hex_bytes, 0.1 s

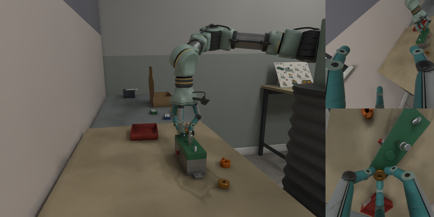R 69 242 709, 0 100 0, -98 0 -19, 24, tips 0 -20 146, 18 9 146, -17 10 146. L 272 12 213, -89 11 44, 46 21 86, 142, tips 0 82 147, 71 -41 147, -71 -41 147. Base. Camera 337, 0 23 97, 100 2 0

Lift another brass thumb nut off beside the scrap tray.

800800800800800800F04800800800800800800800800800800800800800800800000800800800800800800800800800800800800
